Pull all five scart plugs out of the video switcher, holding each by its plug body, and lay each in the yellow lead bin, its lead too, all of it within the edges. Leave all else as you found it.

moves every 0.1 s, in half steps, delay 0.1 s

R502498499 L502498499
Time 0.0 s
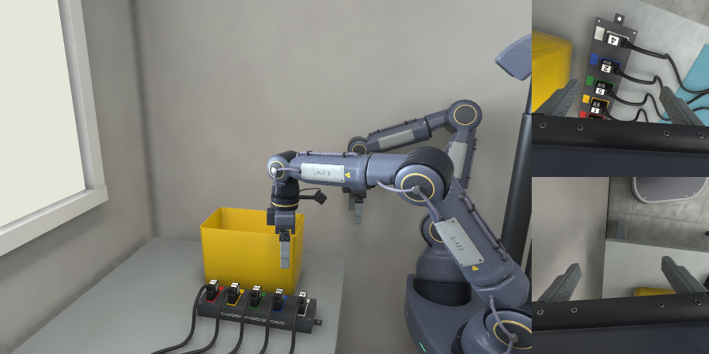C515 R573619552500600500496500400110e646535539 L511612472500600500496500400110e576547427

L504500498500508500500
L508504499500518500500
L513506499500528500500
L515508500500534500500
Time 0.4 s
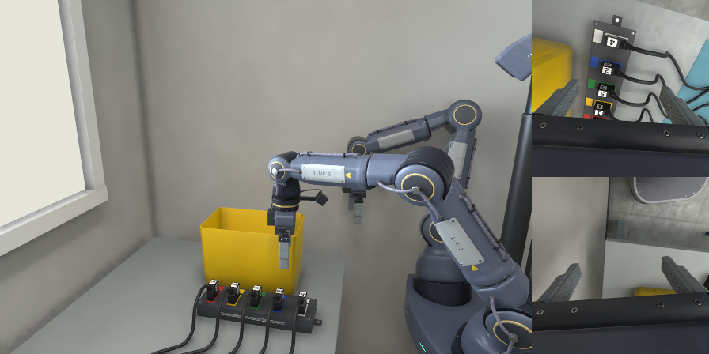C515 R573619553500600500496500400110e646535539 L512613472500600499483499401110e576546426

L516508502500536500500
L514508502500538500500
L514508502500538500500
L513510501502536499500
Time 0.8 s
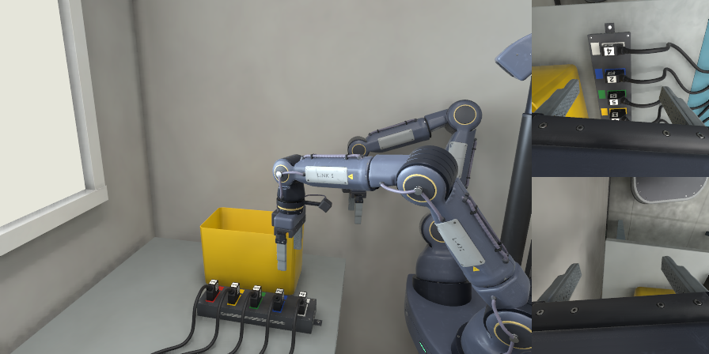C515 R573619553500600500496500400110e646535539 L515615472500600499456499410110e576546424

L515510500502538499500
L514510498500538500500
L513510501501538502500
L512512501500538500500
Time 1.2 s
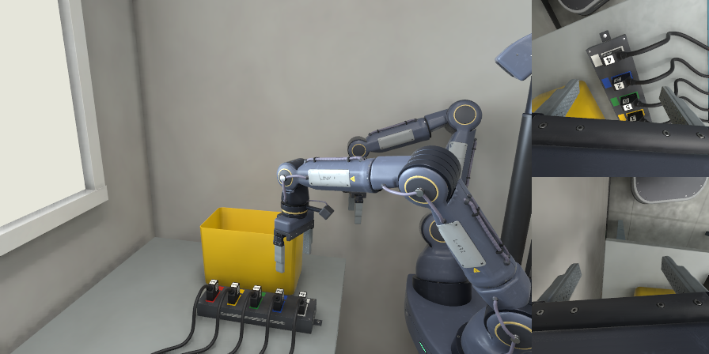C515 R573619553500600500496500400110e646535539 L518618473500600500432500427110e576545422

L512512501500538500500
L511512500500538500460
L513512499500538500460
L511512500500536500460
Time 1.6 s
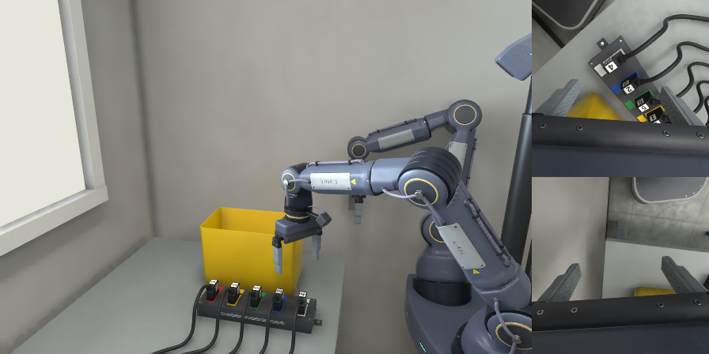C515 R573619553500600500496500400110e646535539 L520621473500600500414500450110e575546420

L509512500500538500500
L509514500502538499500
L511516500502538499460
L509514500501538502462
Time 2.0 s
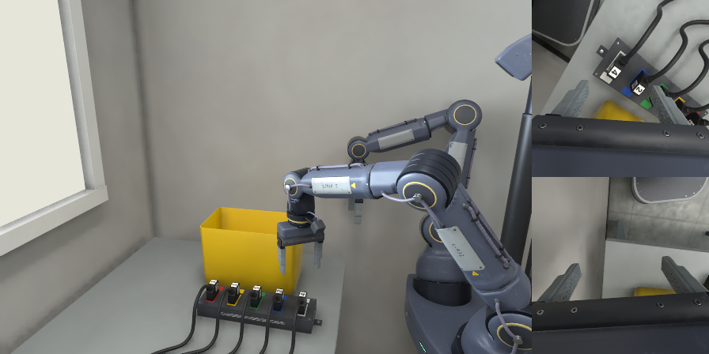C515 R573619553500600500496500400110e646535539 L522624474501600500403501477070e574547419

L506514499501538502500
L506514499500538500500
L506514499500536500500
L504514498500534500500
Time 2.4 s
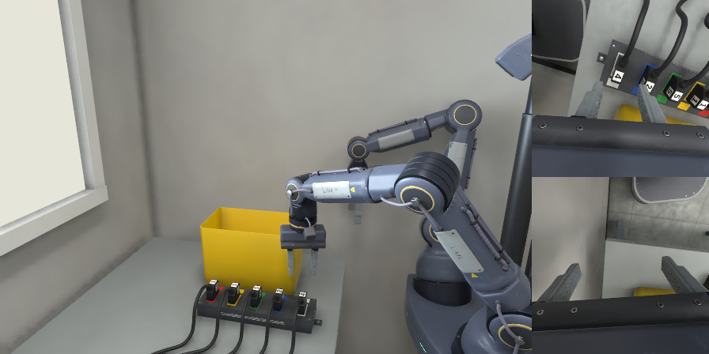C515 R573619553500600500496500400110e646535539 L523627474500600500400500502046e573547418

L504516498500532500500
L504516498500526500500
L504512498500516500500
hold
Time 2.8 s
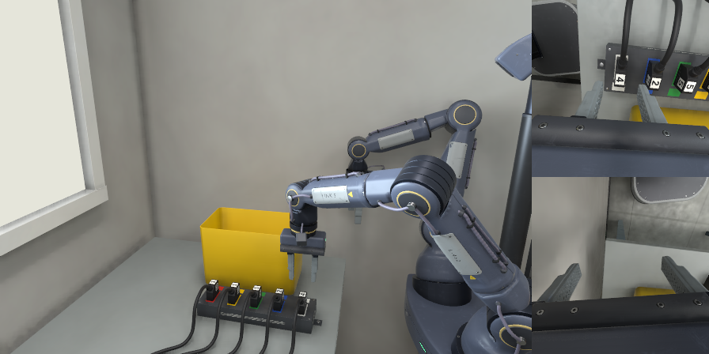C515 R573619553500600500496500400110e646535539 L523631474500600500403500525046e571549417

hold
hold
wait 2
L503496497
hold
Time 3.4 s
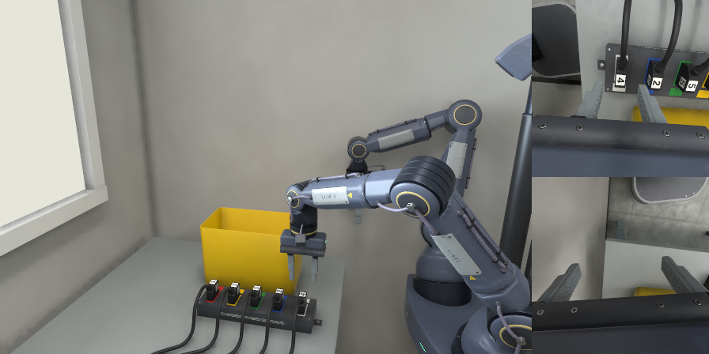C515 R573619553500600500496500400110e646535539 L523631474500600500403500525046e571549416

hold
L502504499
L502530499
L502558499
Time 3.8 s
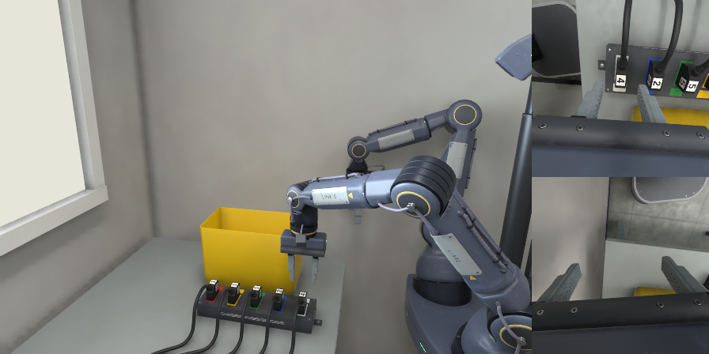C515 R573619553500600500496500400110e646535539 L523634474500600500403500525046e570549417

L500570500
L502572499501500502500
L502556499
L502538499501500502460
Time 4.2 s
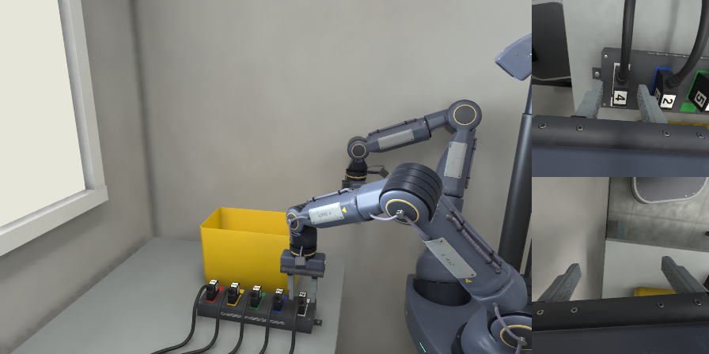C515 R573619553500600500496500400110e646535539 L523647474500600500403500525046e567553418

L501520497500500500460
L501508497500500500460
L502500499500500500460
hold
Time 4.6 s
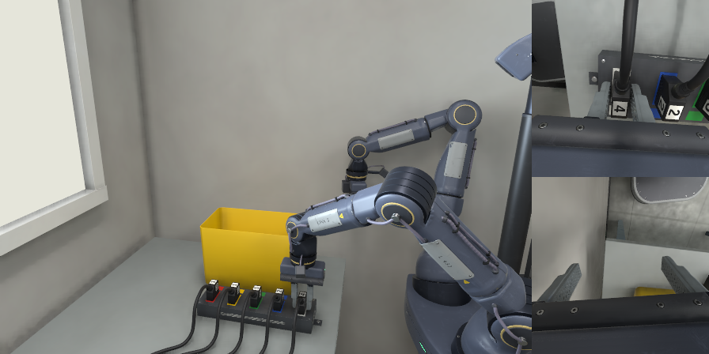C515 R573619553500600500496500400110e646535539 L523652474500600500403500525020e565555419

hold
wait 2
R504494498 L504494498
R504484498e500484500 L504482498e498486496
R501468497e498466501 L504464498e498468496
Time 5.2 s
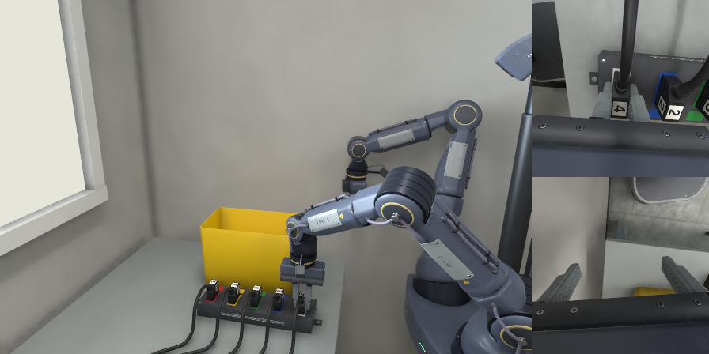C515 R573618553500600500496500400110e646535539 L523651474500600500403500525019e565555419

R503454497e498458501 L504444498e503454497
R504444498e502458499 L504434498e505450498
R502452499e500460500 L501450497e502458499
R499460498e498460501 L499458498e498462501
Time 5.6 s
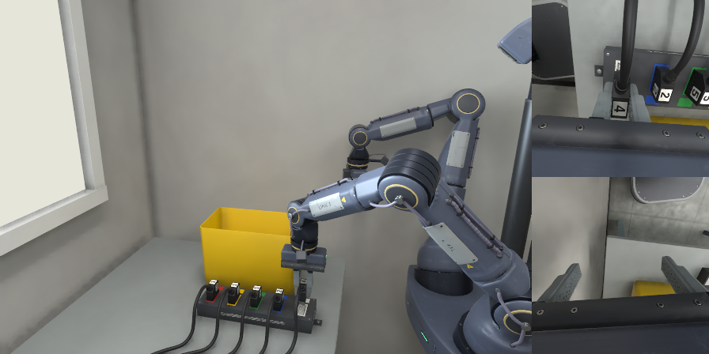C515 R573607553500600500496500400110e647527539 L523640474500600500403500525019e566546419

R501462497e498462501 L500462500e498462501
R504460498e500460500 L502460499e500462500
R504464498e498460501 L502464499e498462501
R501476497e495462502 L501476497e495468502
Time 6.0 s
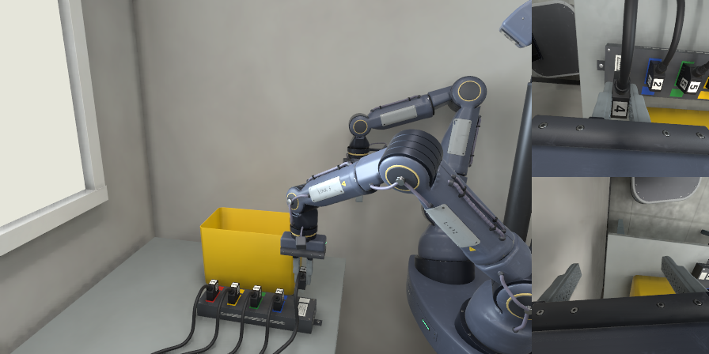C515 R573598552500600500496500400110e647516539 L523631474500600500403500525019e565535419

hold
R502498499
L504498498
hold
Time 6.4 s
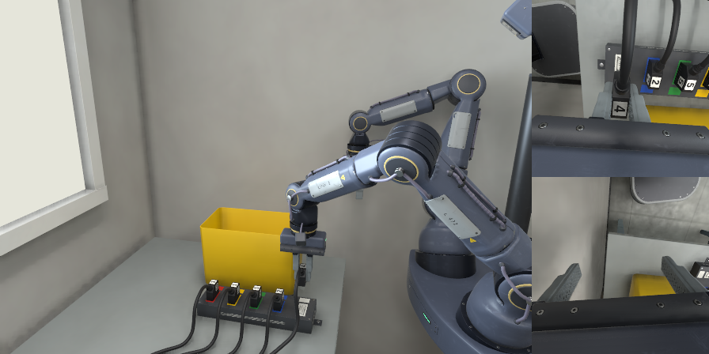C515 R573598552500600500496500400110e646513539 L523630474500600500403500525019e565533419

hold
L501462497
L498426496503500501500
L495402493513498510500
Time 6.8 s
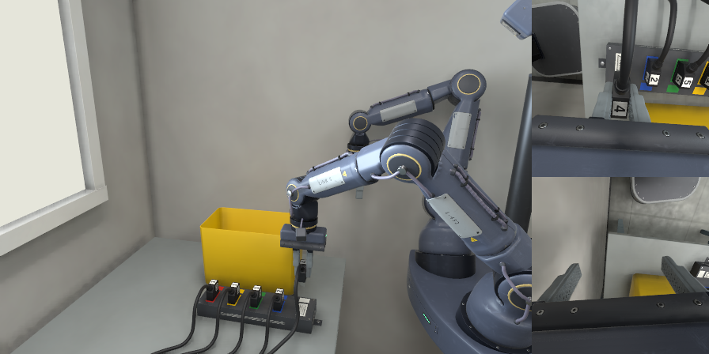C515 R573597553500600500496500400110e646513539 L523622474500600501403499525019e568531417

L489396490521496517500
L486388484527496521500
L486386482529496522500
L489390481530494519500
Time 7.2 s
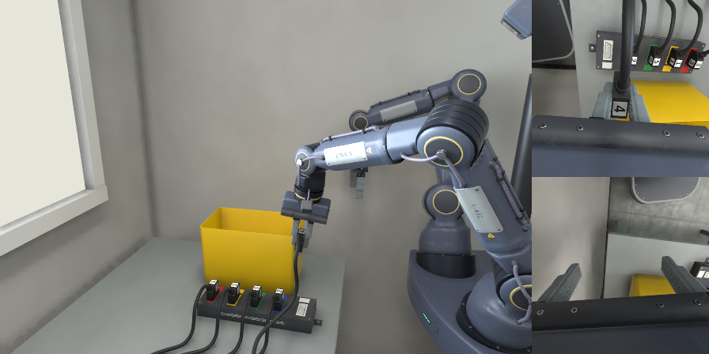C515 R573597552500600500496500400110e646513539 L520598471485597520404481520019e581522404

L491388480530494518500
L494388481528496518500
L494386481530496519500
L495386483530496518500
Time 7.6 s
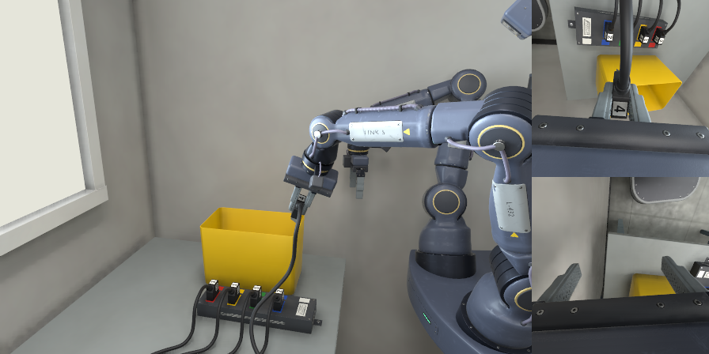C515 R573597552500600500496500400110e646513539 L518577468473588538407466512019e592518395

L496384486530496518500
L500384491529498516500
L501382493531498515500
L504380498531498515500
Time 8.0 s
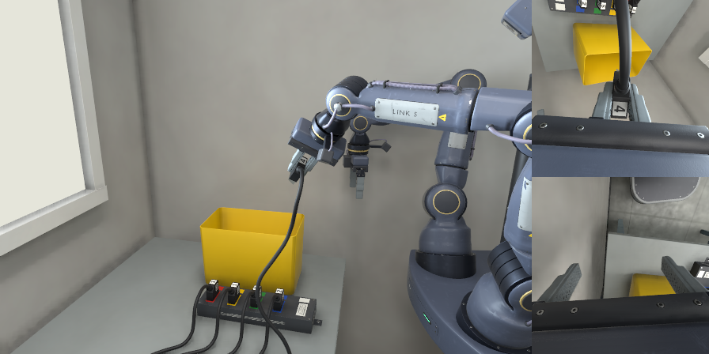C515 R573597552500600500496500400110e646513539 L517548465460571558412453498019e605515388

L503380503531496515500
L504382509530498513500
L504380514528498514500
L504382520528498514500
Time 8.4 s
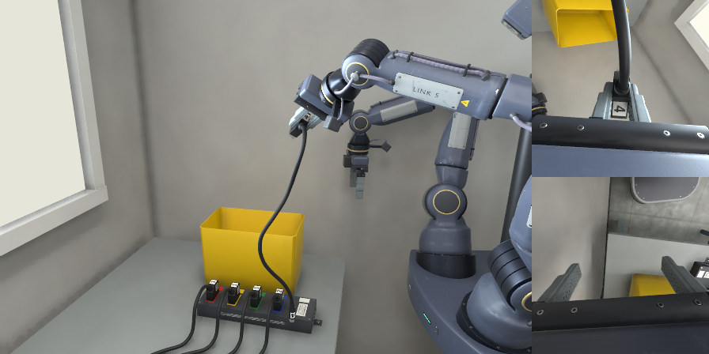C515 R573597552500600500496500400110e646513539 L517522467453552571417446485019e610514387

L507384530528498514500
L505390546527496512500
L504400559526496510500
L502410574525496511500
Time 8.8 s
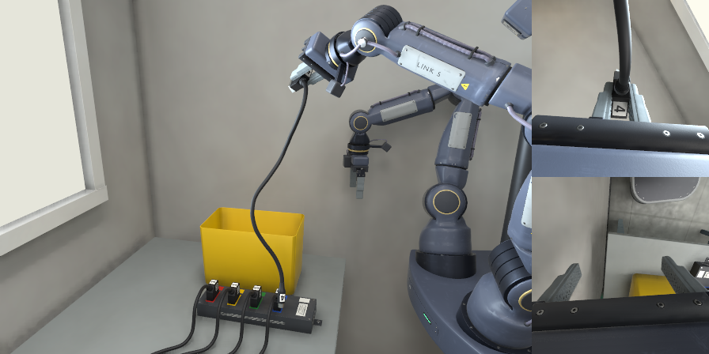C515 R573597552500600500496500400110e646513539 L518498476448533579422444472019e606514390

L500424585521496513500
L501438598518496512500
L500454600518494512500
L503468606520492515500
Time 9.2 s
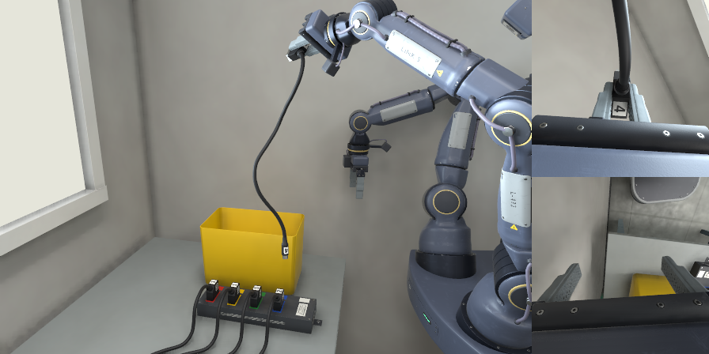C515 R573597552500600500496500400110e646513539 L517485497443517580428443461019e598514400

L506476609521492517500
L506484604520494515500
L505488605519496513500
L503492597517496510500
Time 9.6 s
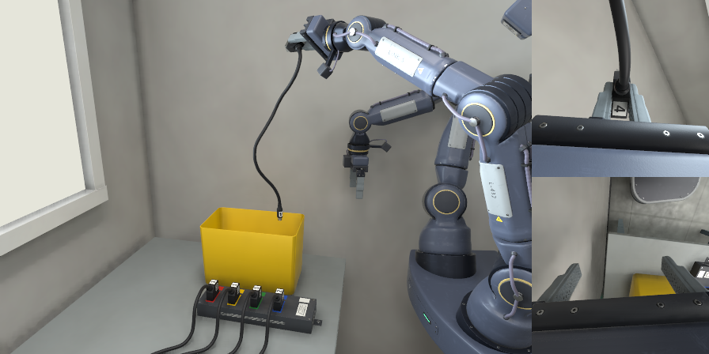C515 R573597552500600500496500400110e646513539 L518481521438499579436442449019e595514416

L502492589514498507500
L503492575511500506500
L502494565511500504500
L501494552508498503500
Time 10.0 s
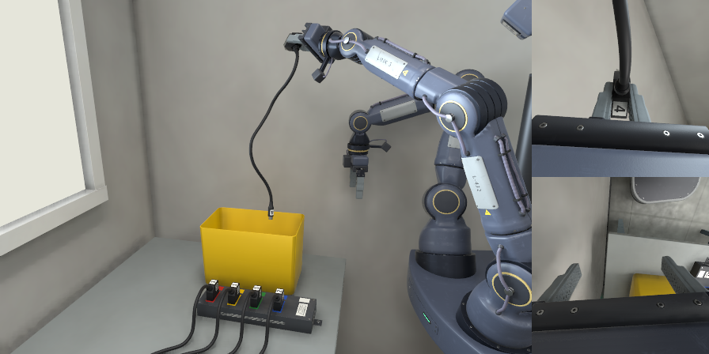C515 R573597553500600500496500400110e646513539 L518480538438490578438445444019e594515429

L501494543505498502500
L502496530505500502500
L503496521
L501496508
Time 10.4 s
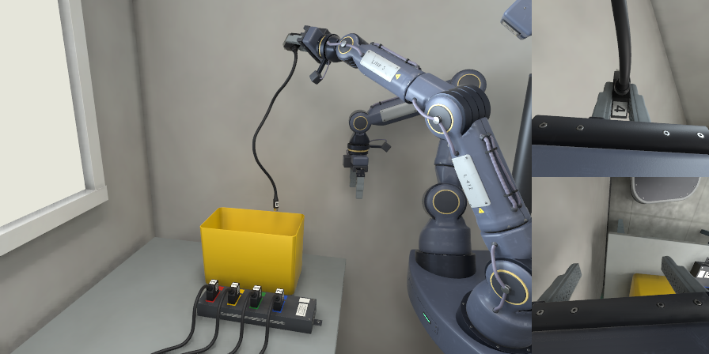C515 R573597553500600500496500400110e646513539 L518480547438486577439446441019e594518440

hold
hold
hold
hold
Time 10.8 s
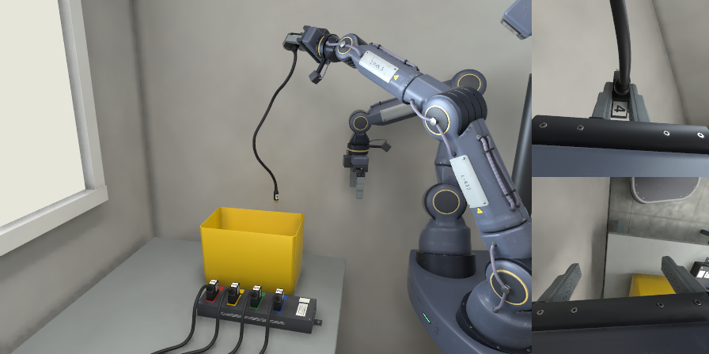C515 R573597553500600500496500400110e646513539 L518479548438486577439446441019e593519442

hold
L502498495
hold
hold
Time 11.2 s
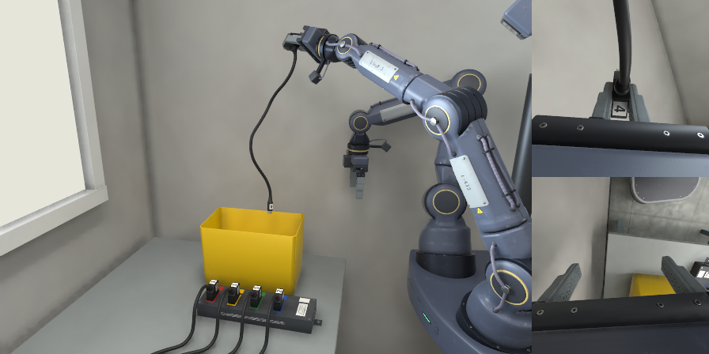C515 R573597553500600500496500400110e646513539 L518479548438486577439446441019e593519442

hold
hold
L501528502494500496500
L498560510487500490500
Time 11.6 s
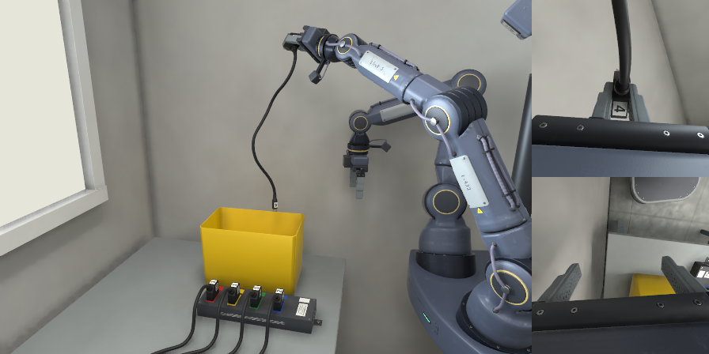C515 R573597553500600500496500400110e646513539 L518482548438488577439446442019e593519442

L489586516480500485500
L485600522477500482500
L481608521474498481500
L479610518474498481500
